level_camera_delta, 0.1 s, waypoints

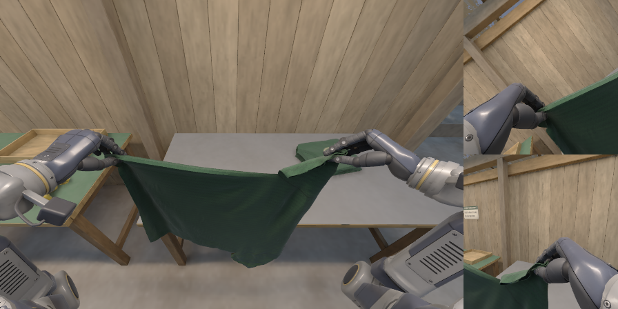R 229 270 294, -70 61 37, 1 -51 86, 0, tips 15 42 125, 21 52 126, 3 50 127, -12 47 122, -28 49 109. L -265 275 295, 12 79 60, -15 62 -77, 0, tips 16 -43 124, 22 -53 126, 6 -49 127, -12 -47 122, -28 -48 109. Base. Head 0 42. Camera 815, 0 67 74, 100 0 0

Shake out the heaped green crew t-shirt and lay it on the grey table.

R510580490500500500500t505539478i497479489m502486492r500501500l500501500 L510570500500500500500t504463479i497523489m499513493 B501500500 E502499
